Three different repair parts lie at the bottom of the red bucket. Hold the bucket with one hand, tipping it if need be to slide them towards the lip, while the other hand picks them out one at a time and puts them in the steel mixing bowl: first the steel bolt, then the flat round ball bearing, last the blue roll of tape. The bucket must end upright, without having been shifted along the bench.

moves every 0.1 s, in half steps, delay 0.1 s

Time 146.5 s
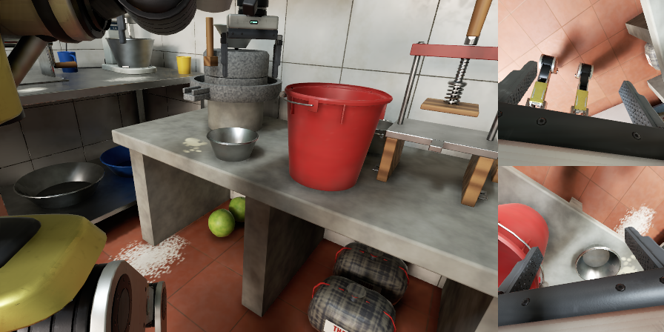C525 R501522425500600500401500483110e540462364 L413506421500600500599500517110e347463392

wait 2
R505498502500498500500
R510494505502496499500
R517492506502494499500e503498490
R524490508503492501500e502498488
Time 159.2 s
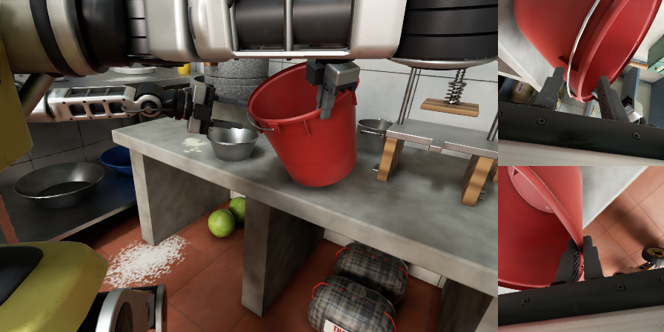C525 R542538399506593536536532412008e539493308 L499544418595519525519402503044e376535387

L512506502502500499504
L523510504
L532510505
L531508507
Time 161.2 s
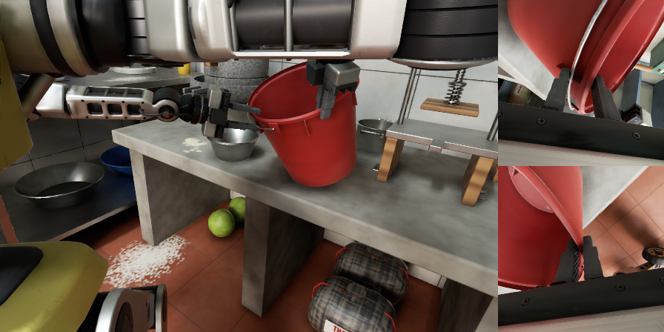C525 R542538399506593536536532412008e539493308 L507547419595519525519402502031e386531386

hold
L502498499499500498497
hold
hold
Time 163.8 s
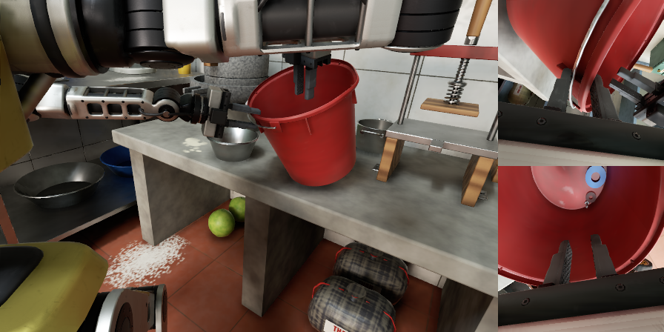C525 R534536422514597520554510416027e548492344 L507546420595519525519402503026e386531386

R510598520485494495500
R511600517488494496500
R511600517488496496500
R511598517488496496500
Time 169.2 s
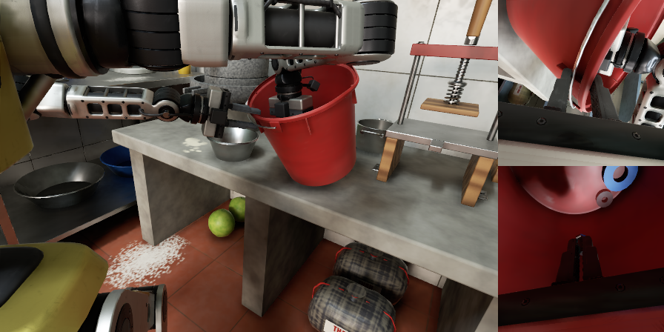C525 R530562433517599499568488428006e544497366 L507546419595519525519402503026e386531386

R443408514500504506500
R442408512500504506500
R440410511500506506500
R438412511501506508500e485470532
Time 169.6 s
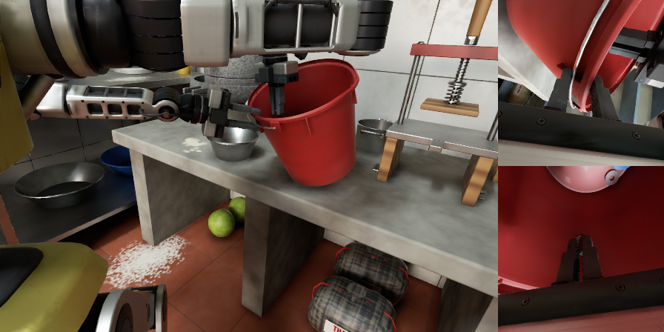C525 R517542435512599499566491426006e542493371 L507546419595519525519402503026e386531386

R433416516501504508500e480462536
R429426521501504508500e476468542
R423460539504506509500e468476551
R419496557504508511500e461480558
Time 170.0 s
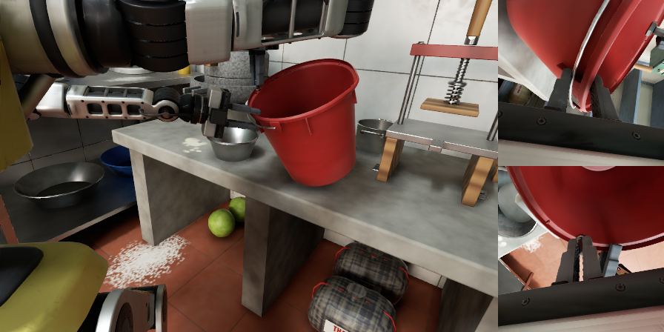C525 R502527441506600501564497423006e537486380 L507546420595519525519402503026e386530386

R428532567506506509500e457490560
R440556571507506508500e460502552
R453570572507506508500
R462574573507506508500
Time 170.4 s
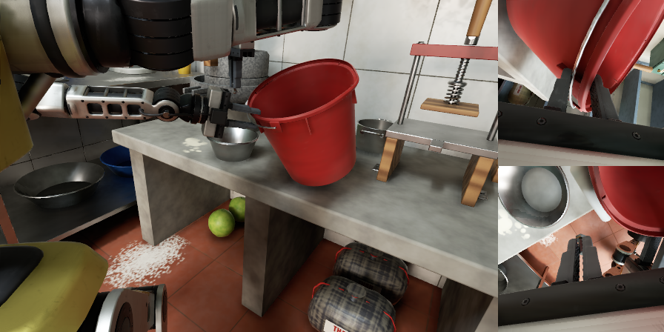C525 R488537455500600504560503420006e527486392 L507546419595519525519402503026e386531386

R469578574509504505500
R475580574509504505500
R484584573509506505500
R488588569508506503500
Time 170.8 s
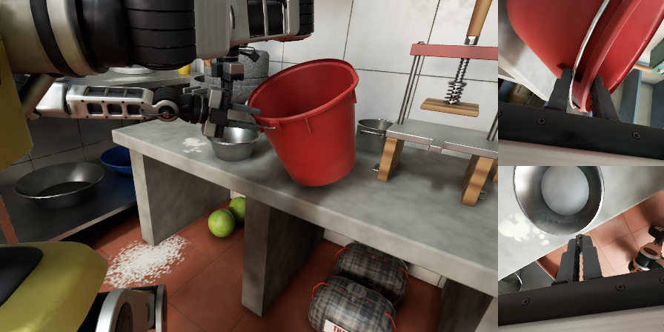C525 R482554471496600508556509418006e517492402 L507546420595519525519402503026e386531386

R489592560508504503500e451542534
R492598550e449546529
R496604540505502502500e452552521
R498606529e453558516
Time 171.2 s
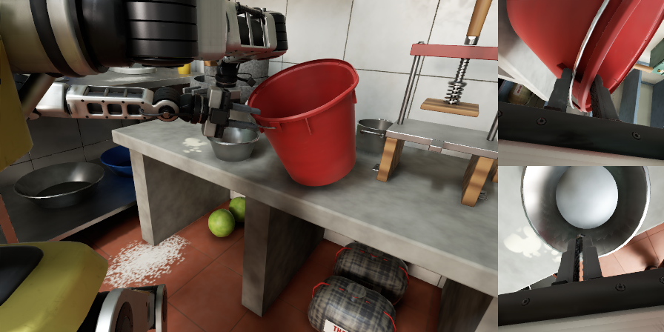C525 R480574482493599512554513417006e506503409 L507546420595519525519402503026e386531386

R501590519e456554513
R502572510502500499500e464542508
R502552506
R501536502
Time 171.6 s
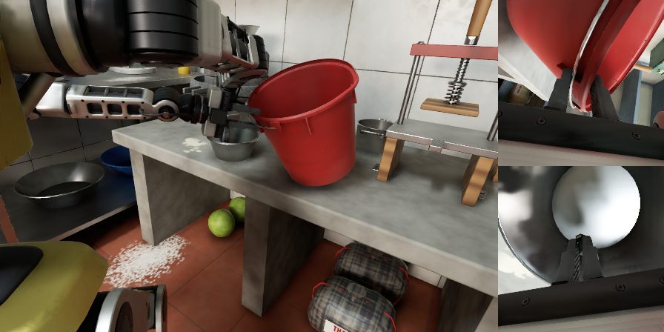C525 R479590485493599513553514417006e498512411 L507546420595519525519402503026e386530386

R501518502
hold
R502500499
hold
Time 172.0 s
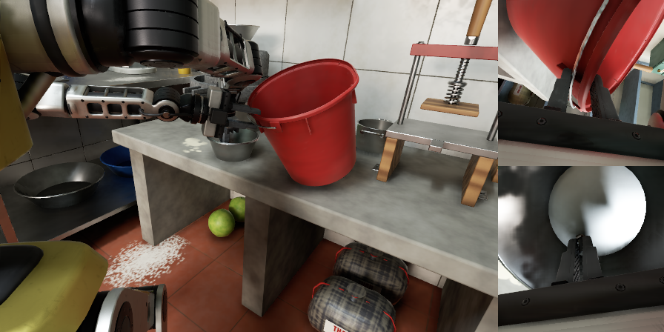C525 R479592485493599513554515417006e496513411 L507546420595519525519402503026e386531386

hold
R502500499500500500516
hold
R501500502
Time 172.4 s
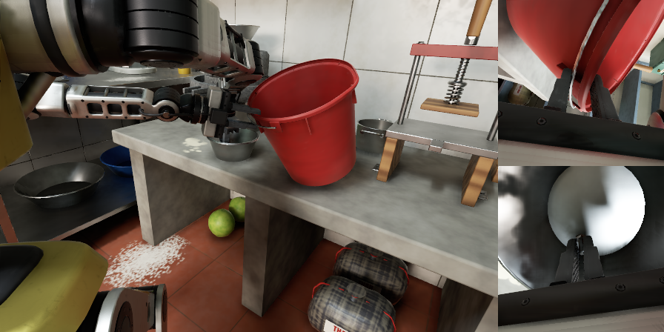C525 R479592485493599513554515417022e497513411 L507546420595519525519402503026e386531386

hold
R500496500
R501474497
R502444495
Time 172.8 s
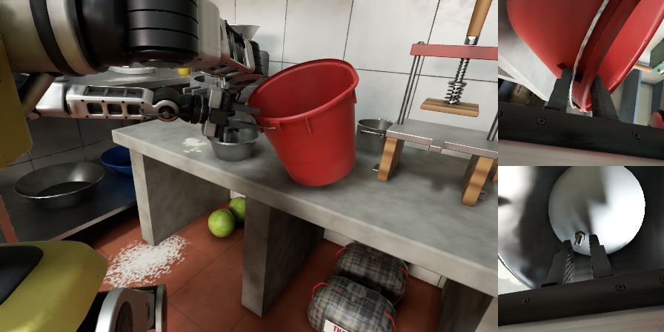C525 R480590485493599513554514417022e498512411 L507546420595519525519402503026e386531386

R501416487499500498500 L500500500502500499497
R503402480499498496500
R503398469496494495500e545438484
R503400458493492494500e544440481
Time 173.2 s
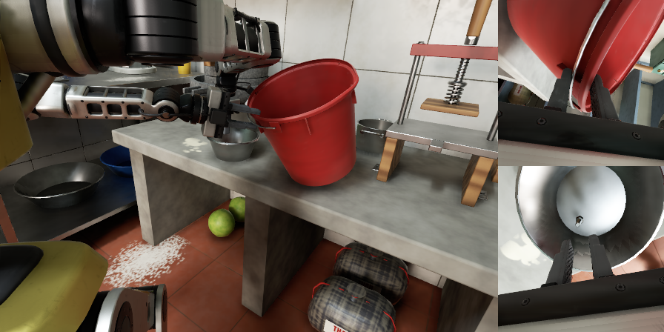C525 R480570480496599512556513418022e508500408 L507546420595519525519402502026e386531386

R503404447491490493500e540446476
R506408438491488493500e542452471
R508414428490486491500e540454469
R513420424489486489500e537462468
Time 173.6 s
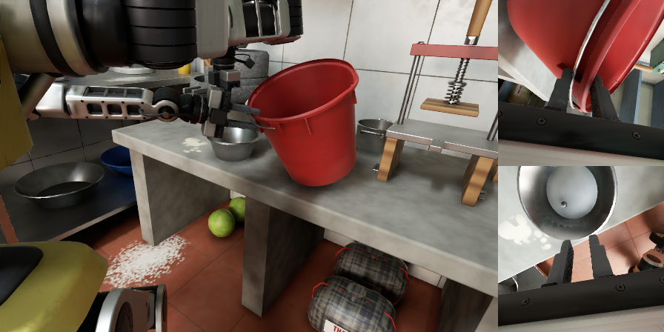C525 R481550467501600507563505422022e518489402 L507546420595519525519402502026e386531386

R522426420487486488500e536472466
R533430420487484488500e539476461
R548436421487484490500e544480453 L502500499
R561444425487484490500
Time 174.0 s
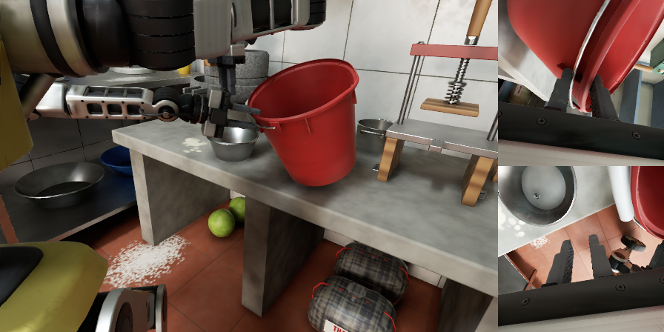C525 R488535451509600500571493430022e527484393 L507546420595519525519402502026e386531386

R575460430486484492500
R586474434486484492500
R591500441488484492500
R591528452488482492500
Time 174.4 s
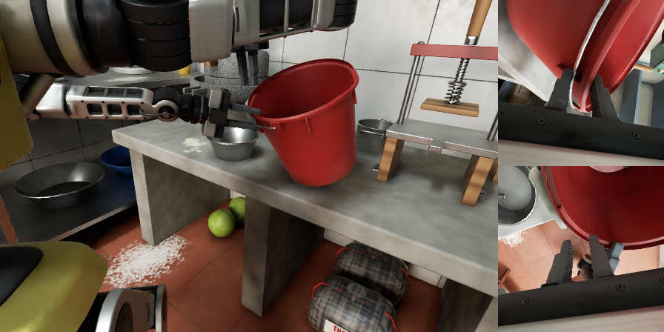C525 R506530437515599493578484439022e536486380 L507546419595519526519402502026e386531386

R587556464488484492500
R580572473491486493500
R571582483493486494500
R565588490493488494500
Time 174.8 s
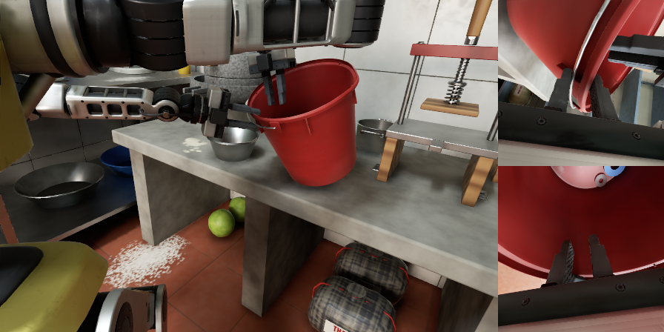C525 R523544430521597489583476450022e542493371 L507546419595519526519402502026e386531386

R562592493494488496500
R562592493496488495500
R561590491496488495500
R559586492494488496500
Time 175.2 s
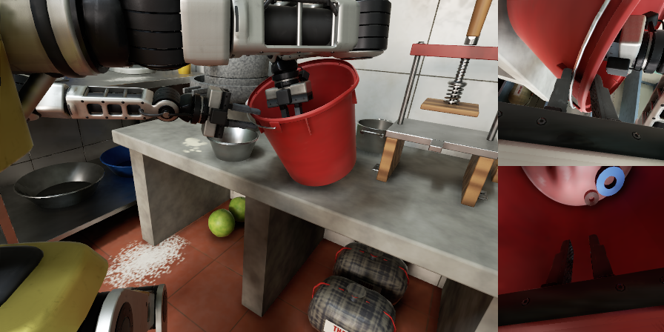C525 R536564429526596486586471459022e543496369 L507546419595519526519402502026e386531386

R555578491494488496500e500506506
R546566493496490495500e497504510
R535548495497494497500e499502509
R525534497499496498500
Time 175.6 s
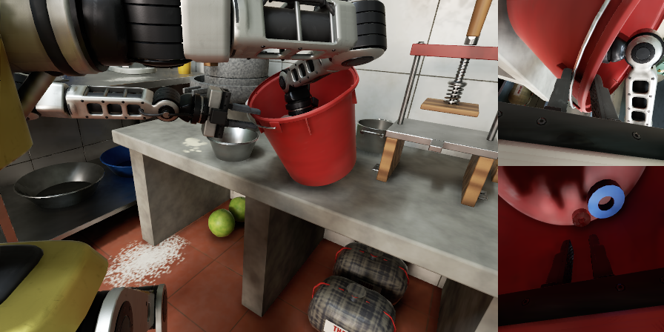C525 R547578427529594484588467466022e542498371 L507546419595519526519402502026e386531386

R513516499499496498500
hold
R500500500500500500500
R500500500
R500502500
R499512498503500501500
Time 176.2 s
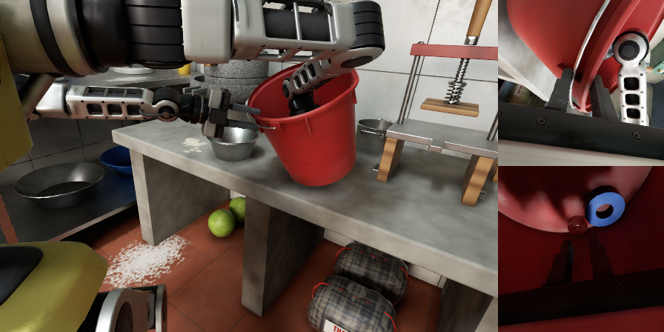C525 R548581427530594484588466468022e542498371 L507546419595519526519402502026e386531386

R501524497503498503500
R504530499503498503500
R507530502503498503500
R507524502
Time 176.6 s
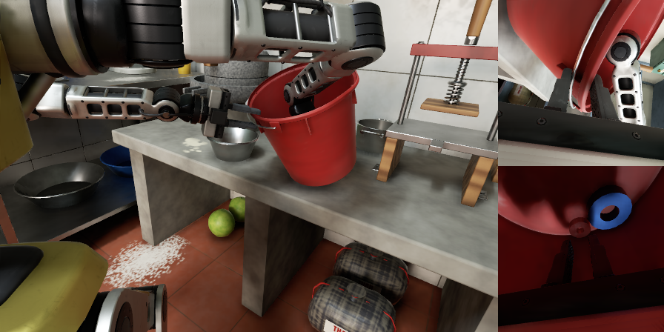C525 R549586427529595487589468468022e542499371 L507546419595519526519402502026e386531386

R507518502501500502503
R505508502
R506502500500500500508
R508502499
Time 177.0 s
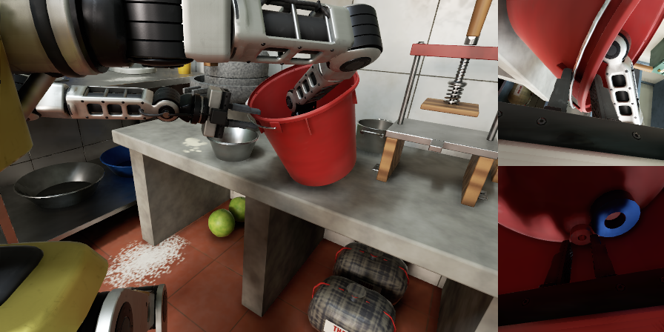C525 R550588427528595487590469468033e542499372 L507546419595519526519402502025e386531386

R508502499500500500504 L500500500500500500500
L498500501500500500497
hold
L499502503500500500497
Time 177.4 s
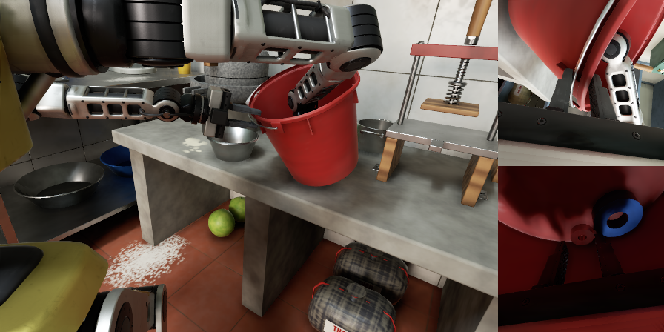C525 R551588427528595487590470468037e542499372 L507546419595519525519402502022e386531386

hold
hold
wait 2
R506500498501500497483
R507498497500500496476
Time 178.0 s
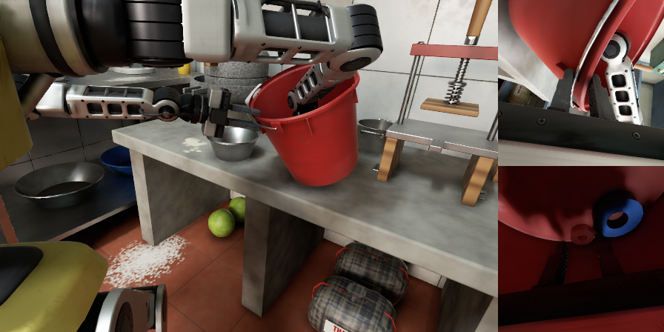C525 R551588427528595487590469468037e542499372 L507546419595519525519402502021e386531386

R506500498
R503504501
R504506500
R503508503
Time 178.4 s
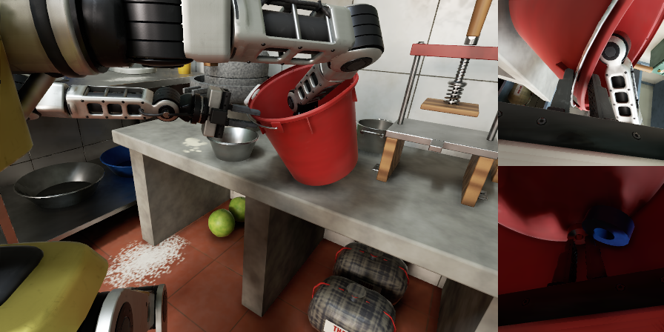C525 R552588427530595487589468468013e542499372 L507546420595519526519402502021e386531386

R501508504500502500500
R497508503
R493510505501502502500
R490510508503504503500
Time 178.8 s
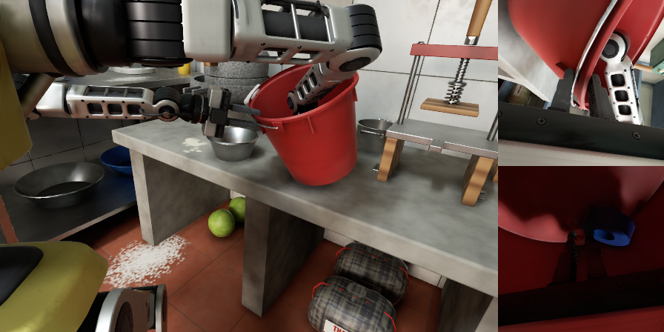C525 R551588427530594487588467467013e541500373 L507546419595519525519402502021e386531386

R492508507503506503500
R493502505
R494496502503502501500
R496494500503500501525
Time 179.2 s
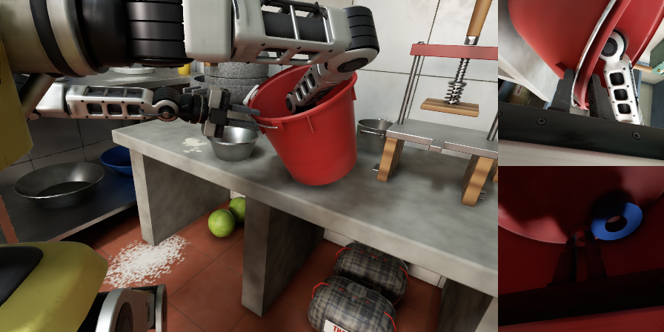C525 R550590428528595488588469463013e541500373 L507546420595519526519402502021e386531386

R497494499500500500500
R497498499
hold
hold
